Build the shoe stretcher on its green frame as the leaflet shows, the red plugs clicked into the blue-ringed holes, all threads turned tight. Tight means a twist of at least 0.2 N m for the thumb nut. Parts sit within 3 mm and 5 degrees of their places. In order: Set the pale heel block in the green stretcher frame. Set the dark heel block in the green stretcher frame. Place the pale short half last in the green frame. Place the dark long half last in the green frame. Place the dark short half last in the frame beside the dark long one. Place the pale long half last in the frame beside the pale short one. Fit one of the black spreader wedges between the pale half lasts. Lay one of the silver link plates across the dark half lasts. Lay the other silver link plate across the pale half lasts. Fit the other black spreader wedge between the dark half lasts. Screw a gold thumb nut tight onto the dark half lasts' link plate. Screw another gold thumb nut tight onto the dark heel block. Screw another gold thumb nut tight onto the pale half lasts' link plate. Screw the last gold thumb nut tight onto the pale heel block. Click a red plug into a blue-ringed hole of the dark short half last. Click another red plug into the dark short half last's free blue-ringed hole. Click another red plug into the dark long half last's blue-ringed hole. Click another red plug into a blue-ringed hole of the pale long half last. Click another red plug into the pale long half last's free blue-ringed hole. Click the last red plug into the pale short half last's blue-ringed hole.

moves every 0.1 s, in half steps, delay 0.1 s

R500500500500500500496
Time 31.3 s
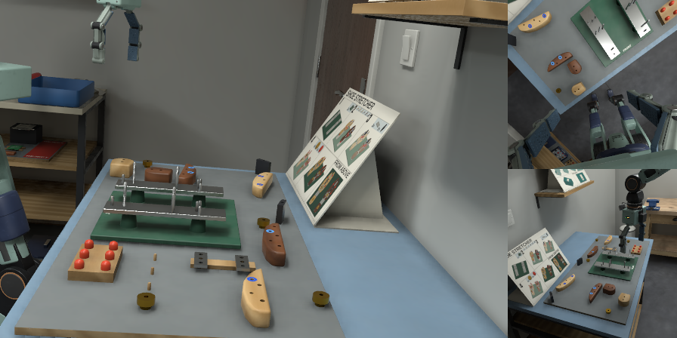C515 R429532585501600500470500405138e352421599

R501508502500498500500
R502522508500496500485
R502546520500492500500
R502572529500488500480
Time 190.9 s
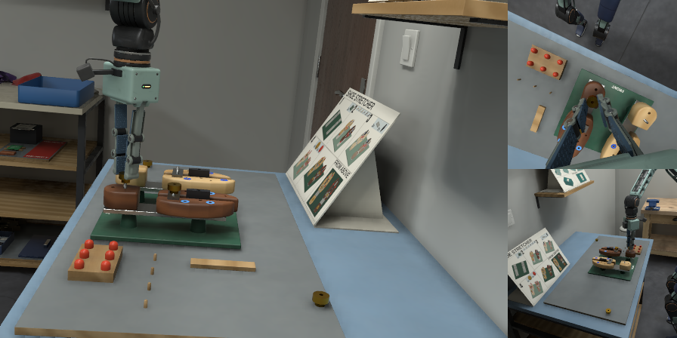C515 R451572511500600500430500572024e425449446

R500510500
R500508500
R500500500
hold
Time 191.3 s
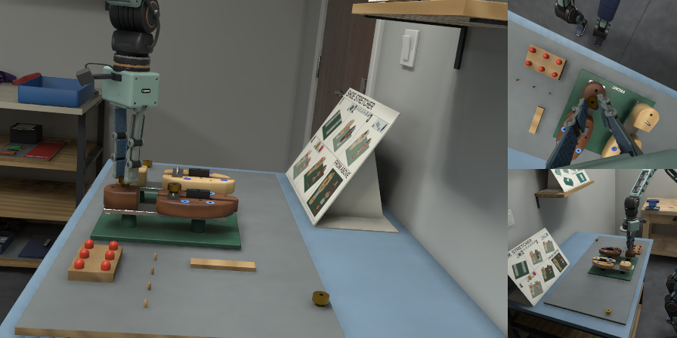C515 R451573511500600500430500572024e425450447

hold
hold
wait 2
R500500500500508500500
R500500500500550500500
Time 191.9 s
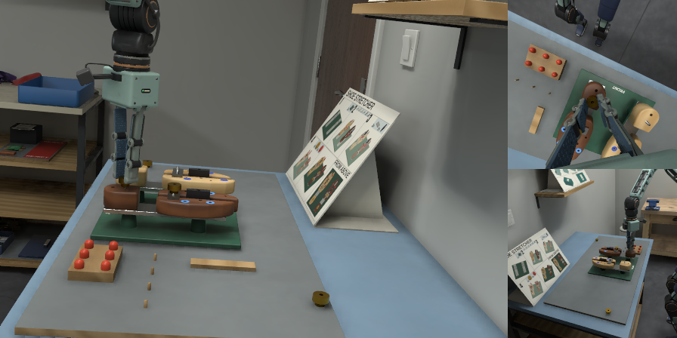C515 R451573511500600500431500572024e425449447

R499500498500596500500
R499500498500614500500
R499500498500618500500
R499500498498618501500
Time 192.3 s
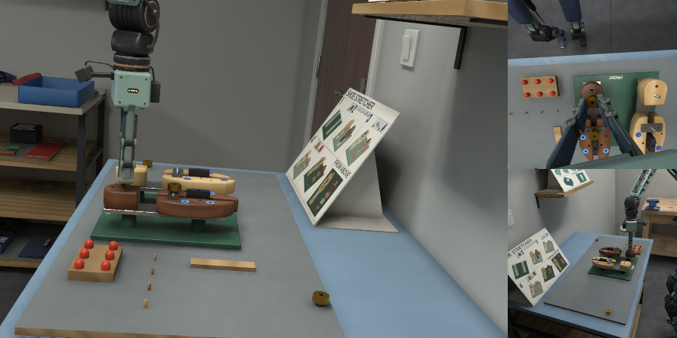C515 R451573511500600501493499600024e420444453

R499500498498620501500
R499500498497620499500
R499500498497620499500
R499500498498620501500
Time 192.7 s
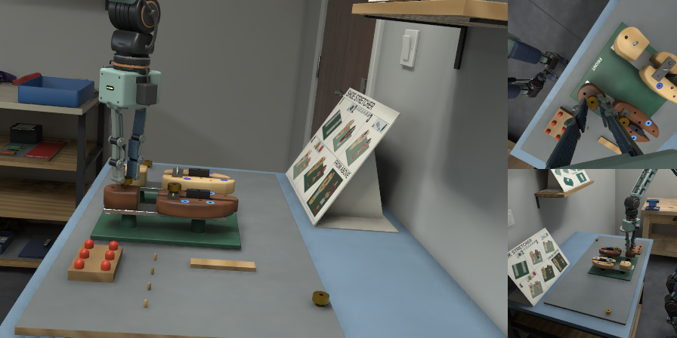C515 R451573511501600501574499568024e415440461

R499500498498620501500
R499500498498618501500
R498500496498618501500
R498500496498618501500
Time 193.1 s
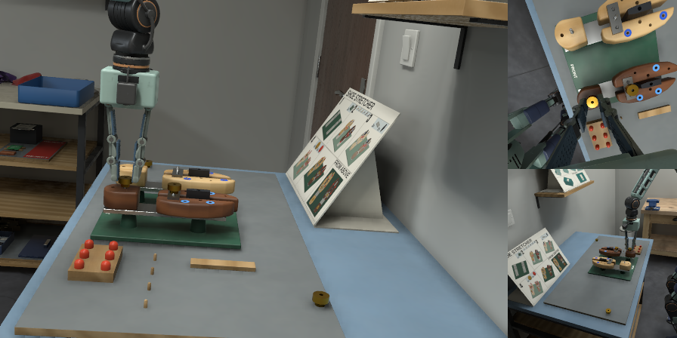C515 R451573511501600501599499485024e410438469

R498500496498620501500
R498500496498620501500
R498500496498618501500
R498500496498618501500
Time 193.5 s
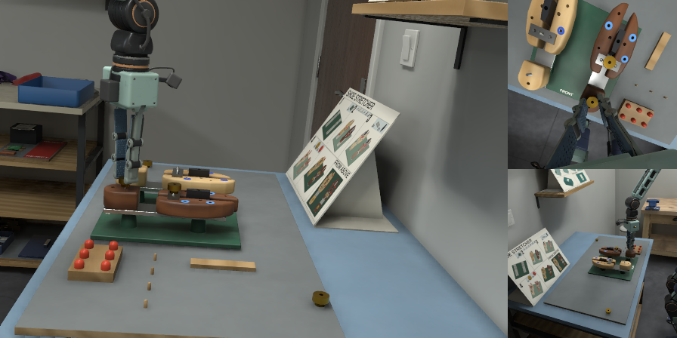C515 R451573511501600501550500413024e405437476

R498500496498618501500
R498500496498620501500
R498500496498618501500
R498500496500620500500
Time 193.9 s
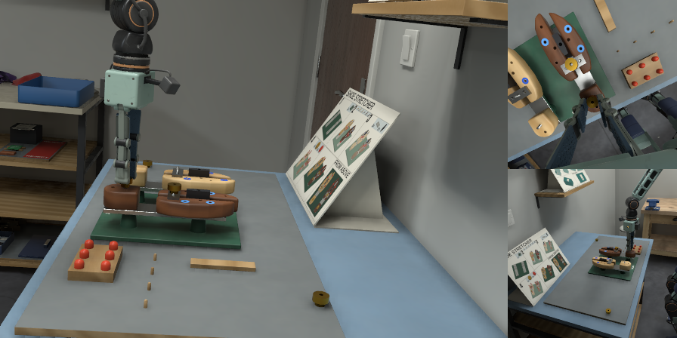C515 R451573511501600501463501407024e401437483

R498500496500618500500
R498500496498620501500
R499500498498618501500
R499500498497618499500
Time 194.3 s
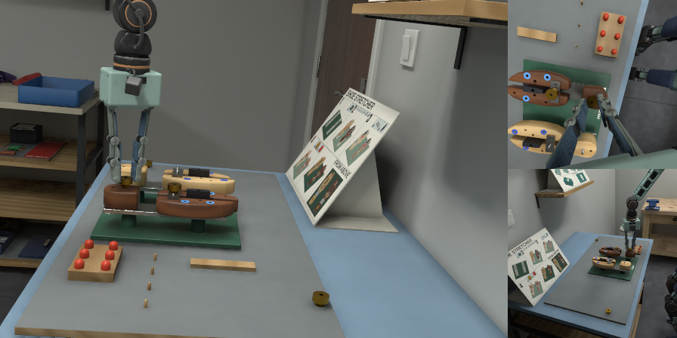C515 R451573511500600501404501471024e397438489

R501500497497618499500
R501500497498620501500
R501500497498620501500
R501500497497620499500
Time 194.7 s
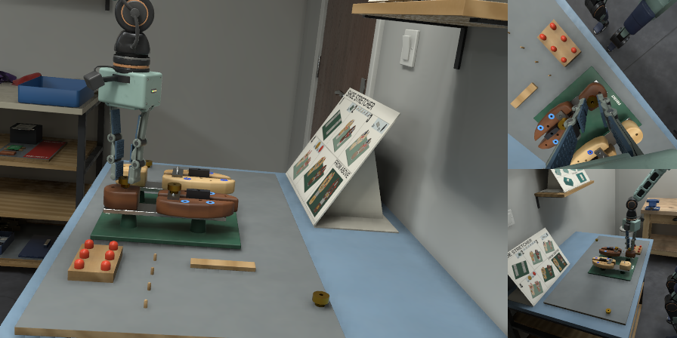C515 R451573511500600501418499557024e393440497

R501500497497610499500e474516544
R501500497499568498500
R503500496499524498500
hold
